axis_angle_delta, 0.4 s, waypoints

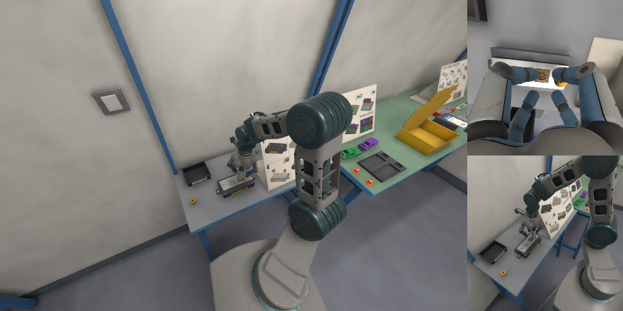R 496 -8 97, 10 2 -99, -44 -90 -7, 39, tips 0 -29 157, 29 0 157, 0 29 157, -29 0 157. Base. Camera 17 145 761, 66 -15 -74, -23 -97 0

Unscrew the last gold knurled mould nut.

position: 0.7 -3.2 -2.2; rotation: -0.02 0.32 -0.95 18.9; gripper: 3.9; index: 0.0 0.0 0.0; middle: 0.0 0.0 0.0; ring: -0.1 0.0 0.0
base: 0.0 0.0 0.0
